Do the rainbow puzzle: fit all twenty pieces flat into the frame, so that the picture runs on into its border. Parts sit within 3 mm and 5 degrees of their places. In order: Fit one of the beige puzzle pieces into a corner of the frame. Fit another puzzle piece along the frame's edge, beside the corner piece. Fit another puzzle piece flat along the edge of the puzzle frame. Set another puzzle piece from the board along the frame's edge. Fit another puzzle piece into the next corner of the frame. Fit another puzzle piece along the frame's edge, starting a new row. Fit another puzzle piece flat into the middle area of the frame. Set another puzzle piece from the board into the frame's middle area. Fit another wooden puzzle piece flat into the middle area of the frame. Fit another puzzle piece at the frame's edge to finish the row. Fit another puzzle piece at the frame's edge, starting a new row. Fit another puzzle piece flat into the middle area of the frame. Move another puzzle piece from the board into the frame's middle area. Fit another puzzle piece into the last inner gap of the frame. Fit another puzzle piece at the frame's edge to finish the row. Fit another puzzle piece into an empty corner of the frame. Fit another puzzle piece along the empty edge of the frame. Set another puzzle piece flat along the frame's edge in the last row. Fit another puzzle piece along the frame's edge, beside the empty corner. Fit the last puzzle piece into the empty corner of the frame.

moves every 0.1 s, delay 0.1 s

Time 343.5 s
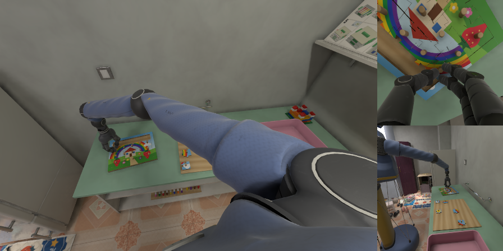C546 R366718404500600500453500412001t500486676i515512679m485507676e458589363 E469545

R500502498
hold
R501500498t500504499i500494498
Rt500505498
Rt500506498i500493497m500499500
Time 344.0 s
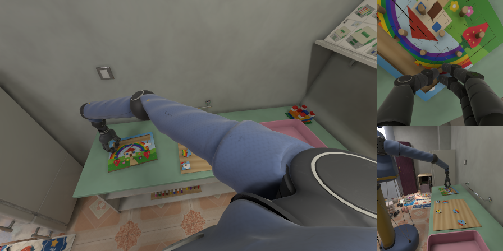C546 R366719404500600500453500412001t500486677i515513678m485506676e458589363 E469545

Rt500505498i500495498
Rt500501500i500498500
Rt500499500i500501500m500501500
Rt500497500i500502500m500503500
R501500499t500496500i500504500m500505500
Rt500495500i500505500m500506500
Rt500486500i500514500m500515501
Rt500483500i500516500m500515501
Rt500483500i500516500m500513501
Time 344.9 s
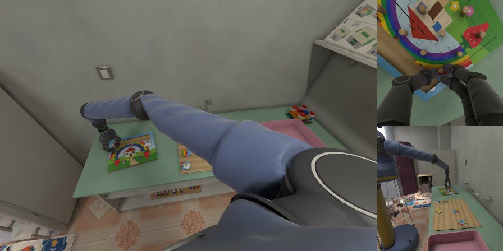C546 R366719405500600500453500412017t500478676i515519678m485516677e457589363 E469545

Rt500488500i500512500m500507501
hold
Rt500501501i500499501
R501498499i500497501
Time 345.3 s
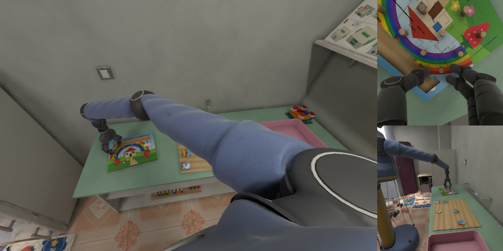C546 R366719405500600500453500412042t500464676i515532677m485525677e458589363 E469545

R501490499
R503482499t500505500i500496500
R514475497501497500500t500501500i500499500
R527475494500494500500t500505498i500497499m500497499e534478533
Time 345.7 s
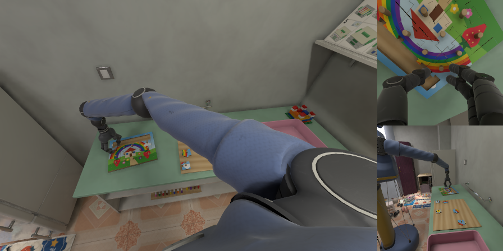C546 R367715405500600500453500412037t500467677i515529678m485526678e460587365 E469545

R540482494500491500500t500503500i500498500m500501500e544481535
R549492492500489499500t500503500m500499500
R555497491499487499500t500505499i500496499m500497499
R557499490499485500500t500501500i500500501m500501500
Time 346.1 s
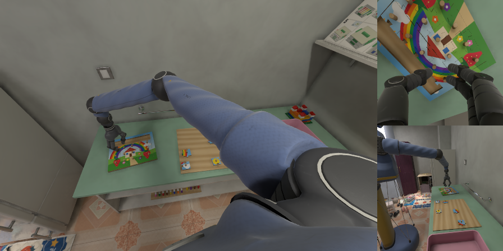C546 R386708402500600502467502406032t500472676i515527678m485525678e486577385 E469545

R559499491499484500500i500501500
R560500491499484499500t500498501m500503501e551491520
R560500491499485499500i500501500e549489517
R560499490499485499500
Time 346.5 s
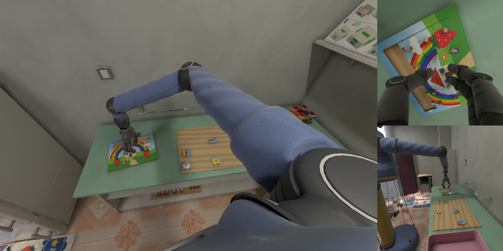C546 R411708398500600502490502401031t500473676i515527678m485526678e511572396 E469545

R560499491499484499500
R559500491499484499500
R559500491499485499500
R559499491499485499500e551490505
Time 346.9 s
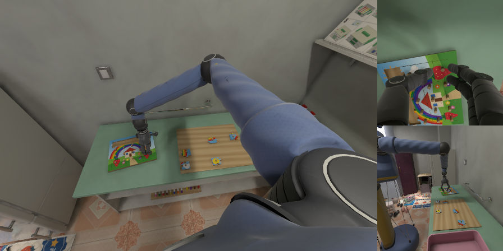C546 R434708395500600501511501401032t500472677i515527678m485526678e529568400 E469545

R559499491500484499500e550489503
R559499490500484499500e552490501
R559499490499485499500e552494498
R559499491499485499500e555493496
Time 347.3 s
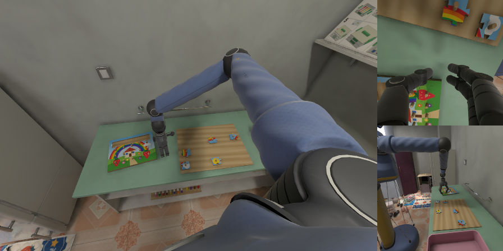C546 R464707391500600501537501407032t500472677i515527678m485526678e558562401 E469545

R559499491500485500500e554493493
R560500490500485499500e554494491
R558498491500485499500e554495488
R558499491499484499500e556494486
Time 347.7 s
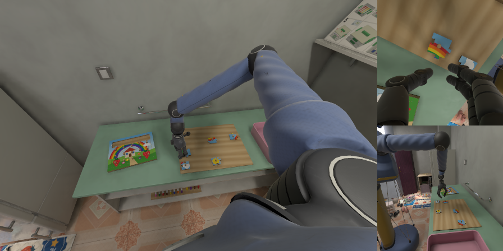C546 R487708388499600501555501417032t500472677i515527678m485526678e575560399 E469545

R559499491500484499500e556494483
R559499491500485500500e559496478
R558498491500485500500e557497474
R559499490500485499500
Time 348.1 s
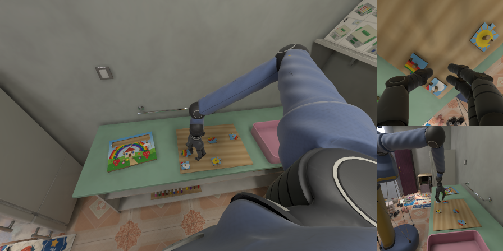C546 R516708384499600501576501435032t500472677i515527678m485526678e607557388 E469545

R555500491500486499500e558507467
R550501492500486499500e559518462
R540504493500488499500e547520466
R529507495500492500500e533514474
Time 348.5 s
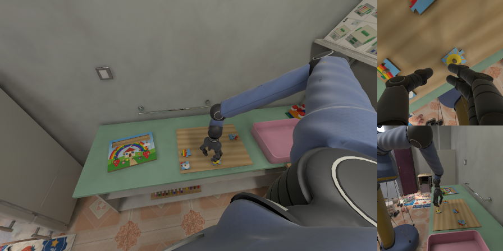C546 R539708381499600501588501453032t500472677i515527678m485526678e631562373 E469545

R517508497500495500500e517509485
R506507499500497499500
R500504499
hold
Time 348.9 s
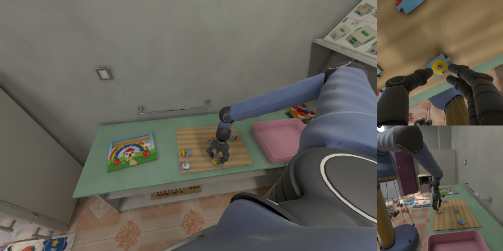C546 R545712381499600500591501459032t500472677i515527678m485526678e634565370 E469545

hold
hold
hold
hold
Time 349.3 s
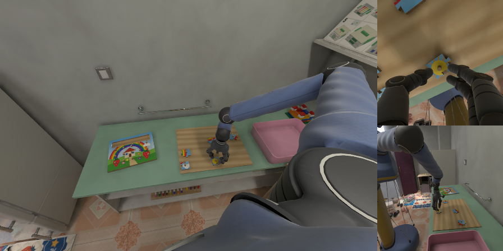C546 R546713380500600500591500459032t500472677i515527678m485526678e635565370 E469545

R498499500
hold
hold
hold
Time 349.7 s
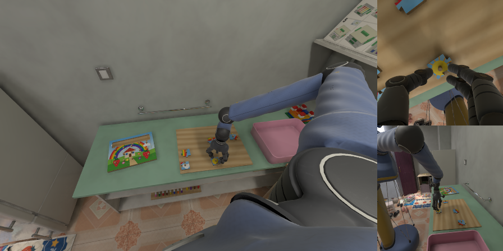C546 R545713381500600500591500459032t500472677i515527678m485526678e634565370 E469545

R499502496t500505500i500495500m500495500
R497506495
R497508497t500505500i500495500m500495500
R498507499t500505500i500495500m500495500
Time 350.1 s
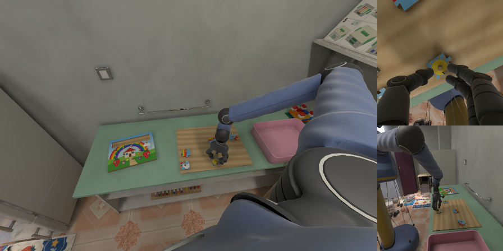C546 R545715380500600500591500459024t500476677i515523678m485523678e633566372 E469545

R499505499t500505500i500495500m500495500
R500502498t500505500i500495500m500495500
Rt500505500i500495500m500495500
Rt500505500i500495500m500495500
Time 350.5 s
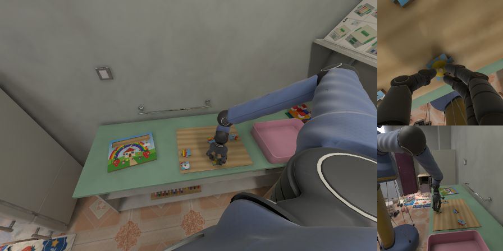C546 R545717380500600500591500459015t500481677i515519678m485518678e632567372 E469545

Rt500505500i500495500m500495500
Rt500505500i500495500m500495500
Rt500505500i500495500m500495500
Rt500499500i500500499m500495500
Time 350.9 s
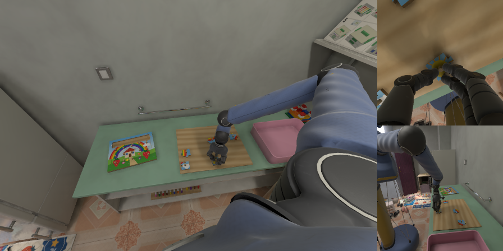C546 R545717380500600500591500459005t500486677i515514679m485513678e632567372 E469545

R500499499t500502499i500497499m500499500
Rt500506497i500494497m500498498
Rt500510496i500491497m500496497
Rt500510496i500491497m500495498
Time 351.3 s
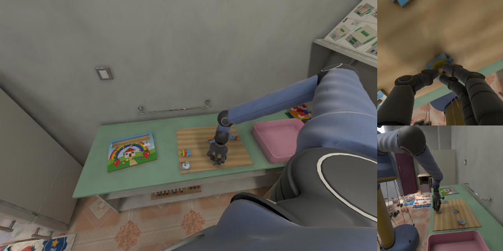C546 R545717380500600500591500459001t500487676i515514678m485508677e632567372 E469545

Ri500490496
Rm500498499
R499497499
R499490499
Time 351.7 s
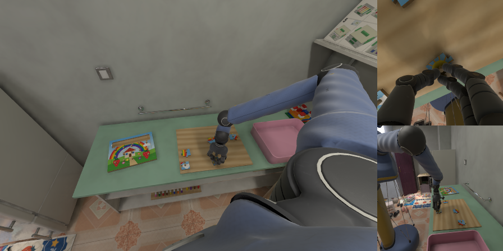C546 R545717380500600500591500459000t500489676i515514678m485504676e632567372 E469545

R497482500
R486478504500504500500
R471478511500508500500
R456485518500512500500e465498526
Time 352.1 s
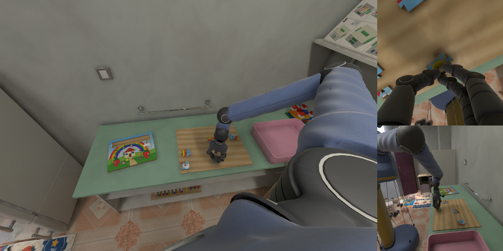C546 R542711381499600500590501457000t500489676i515514678m485505675e632565372 E469545

R447493522500516500500e453500532
R444497523500518500500
R445498522500519500500
R445498522500519500500
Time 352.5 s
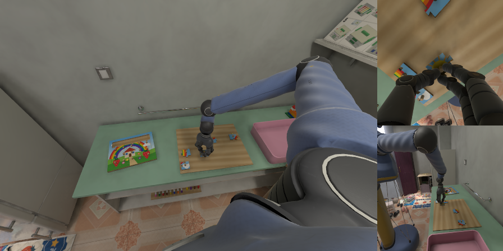C546 R518707391500600500576501435000t500489676i515514678m485505675e608566387 E469545

R445498522501519500500e448506522
R444498522501519500500e449507519
R444497523501519500500e449508516
R444498522500520501500e448507514
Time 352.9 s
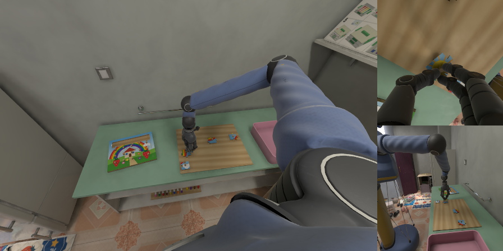C546 R493708401500600500553500415000t500489676i515514678m485505675e584569396 E469545

R444498523500520501500
R445498522501519500500
R445498522501519500500
R445498522501519500500
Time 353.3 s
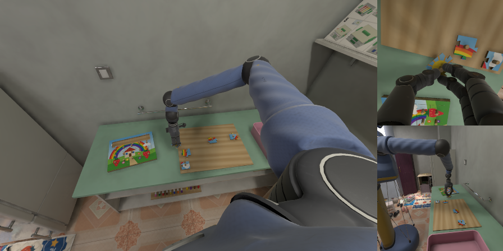C546 R469707412500600500526500403000t500489676i515514678m485505675e561572400 E469545

R445498522501519501500
R445498522501519501500e446510499
R445498523501519500500e443509496
R444498523501519500500e438509494
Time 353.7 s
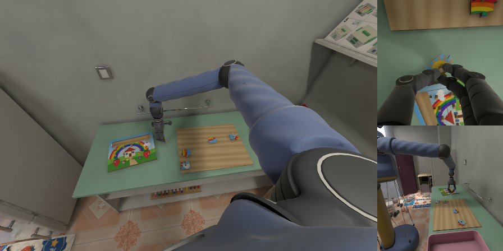C546 R444708422500600499496500400000t500489676i515514678m485505675e536577399 E469545

R445499521501519500500
R450498520502518500500
R457499518502517500500
R466503514502513501500
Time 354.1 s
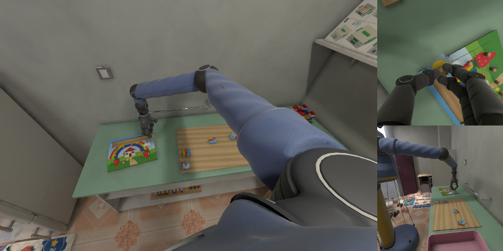C546 R424708431501600499471500404000t500489676i515514678m485505675e517579396 E469545

R476506510501509501500
R488508505501506500500
R496506501501503500500
R500503499
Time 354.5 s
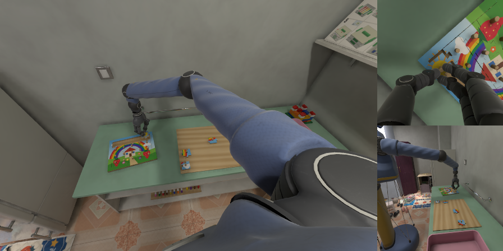C546 R413711436501600500456500410000t500489676i515514678m485505675e502584390 E469545

hold
R500498499501500500500
Rt500507497i500489496
hold
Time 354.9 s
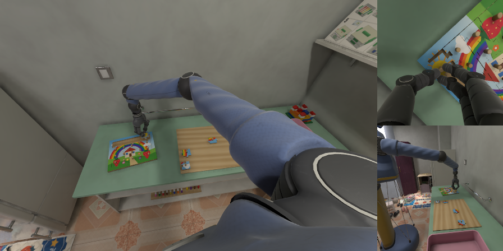C546 R412712436500600501455501410000t500489676i515514678m485505675e502584390 E469545

hold
hold
hold
R501498498
hold
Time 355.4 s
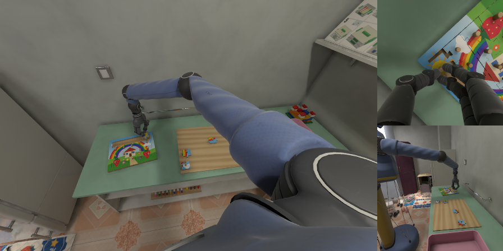C546 R413712436500600501455501410000t500489676i515514678m485505675e503584391 E469545

R501498499
hold
hold
R502503496
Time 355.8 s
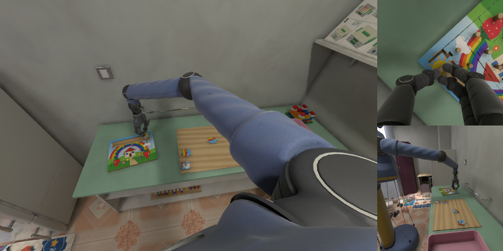C546 R413712436500600501455501410000t500489676i515514678m485505675e503584391 E469545

R503507495
R503509496
R502508497500499500500
R501506497
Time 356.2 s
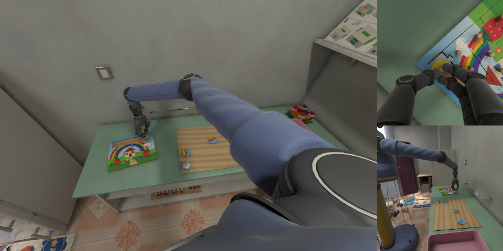C546 R414716435500600501456501410000t500489676i515514678m485505675e504587390 E469545

R501504498
R501503498
R500502499
R499502499
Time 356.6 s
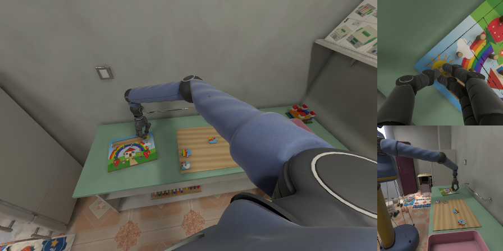C546 R414718435500600500456501410000t500489676i515514678m485505675e504588390 E469545

R500502498
R500501498
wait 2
Rt500505498i500491497
Rt500502499i500497499
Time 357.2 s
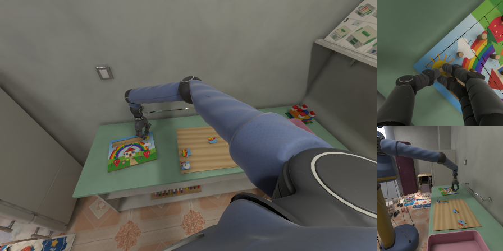C546 R414718435500600500456501410000t500487676i515514678m485505675e503588390 E469545

Rt500499500i500501500m500501500
R501500499t500498500i500502500m500503500
Rt500497500i500504500m500504500
R500500499t500496500i500505500m500505500
Rt500486500i500513500m500515502
Rt500482500i500517500m500517502
Rt500482500i500517500m500515502
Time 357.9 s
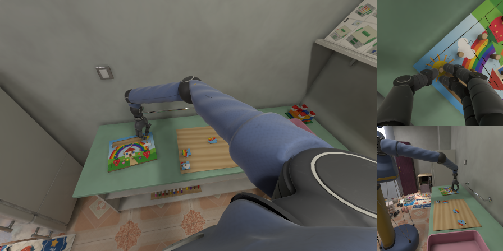C546 R414719435500600500456501410014t500480676i515520677m485514676e503588390 E469545

Rt500487500i500513500
Rt500492500i500509501m500504501
R501499499t500501501i500500501m500502501
R501498499
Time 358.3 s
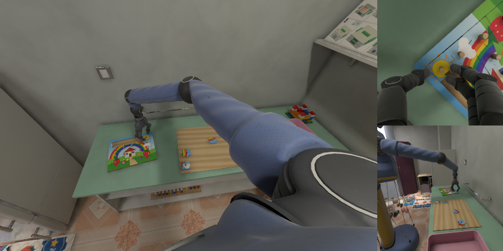C546 R414719435500600500456501410042t500464676i515533677m485525678e503588390 E469545

R501490499i500497501
R503482499t500505500i500496500
R513474499500497500500t500504500i500496500
R526473498500494500500t500502500i500499500m500499500
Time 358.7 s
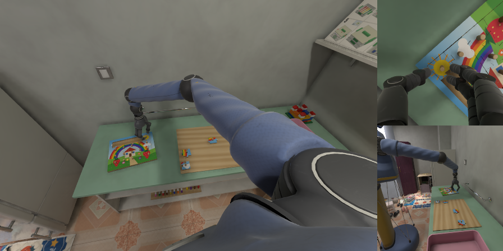C546 R416714435500600501457501410036t500470677i515530678m485526678e508584392 E469545

R543482499500491500500t500505498i500496499m500496499e543485514
R555492499500489500500t500501500i500498500m500501500
R561498498499487500500m500501500
R562498498499486500500
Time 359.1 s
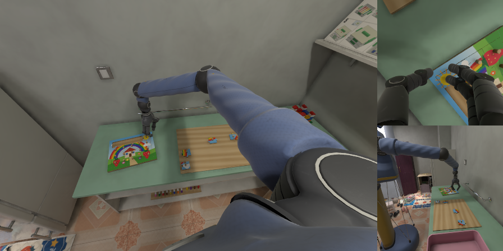C546 R432708435500600502468502405030t500473676i515527677m485524678e525579397 E469545

R561498499500486500500
R560499498500486499500e550490502
R561499498499486499500
R560498498499486500500
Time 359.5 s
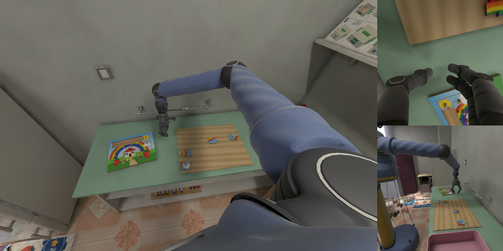C546 R462708435500600502492502400032t500472677i515527678m485526678e557573400 E469545

R561499499500486500500
R561498499500486499500
R560498498499486499500e546490491
R559499498499486500500
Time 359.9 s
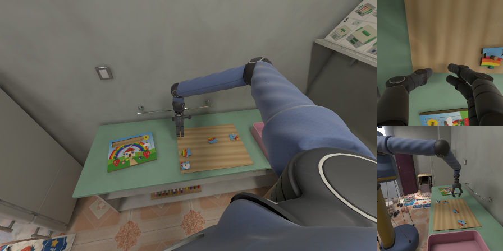C546 R486708435500600501511501401032t500472677i515527678m485526678e575571398 E469545

R561499498500486500500
R561498499500486500500
R561498499500486499500
R561499498500486499500e540493483
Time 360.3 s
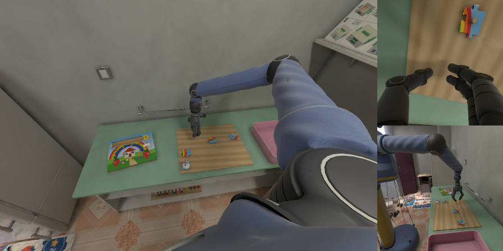C546 R516708435499600501535501406032t500472677i515527678m485526678e602566389 E469545

R560499498500486500500e540493481
R560498498500487500500e540494479
R561498498500487499500e538495478
R561498498500486499500e535496478
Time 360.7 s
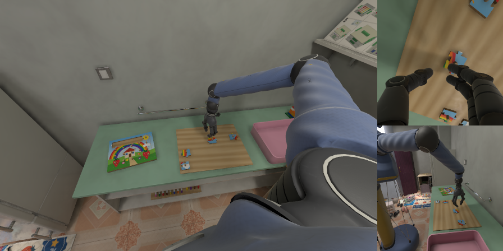C546 R543708435499600501554501416032t500472677i515527678m485526678e621562380 E469545

R560499498500486500500e534497477
R560499498500486500500e531497478
R554499499500487500500
R547500499500488499500
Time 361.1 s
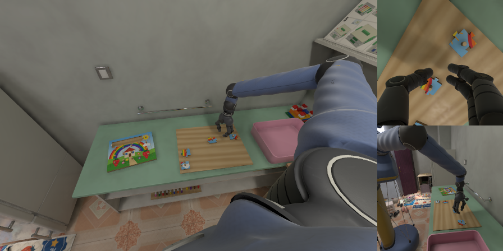C546 R569707435499600500571501430032t500472677i515527678m485526678e636560369 E469545

R537504498500490499500
R526507498500493500500
R514507499500496500500
R505506499501498499500
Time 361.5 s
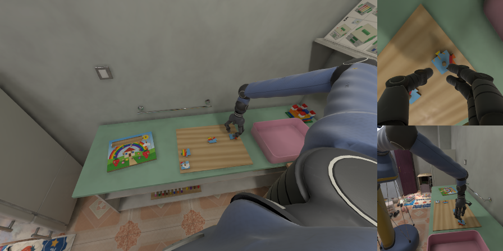C546 R584710435499600500580501440032t500472677i515527678m485526678e640560365 E469545

R500503499
hold
hold
hold
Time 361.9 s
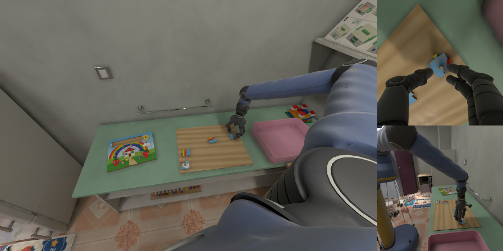C546 R585712435499600501581501441032t500472677i515527678m485526678e640561365 E469545

hold
R499498499
R498498499
hold
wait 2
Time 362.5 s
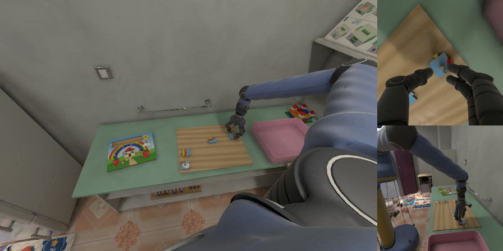C546 R584712435499600501581501441032t500472677i515527678m485526678e640561365 E469545

R501502497t500505500i500496500m500495500
R501507497
R501509497t500505500i500496500
R500507498t500505500i500496500m500495500
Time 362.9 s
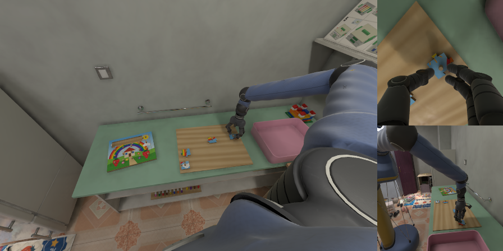C546 R585715434500600501581501441023t500477677i515523678m485522678e639562366 E469545

R500505498t500505500i500496500m500495500
R499502499t500505500i500496500
Rt500505500i500496500m500495500
Rt500505500i500496500m500495500
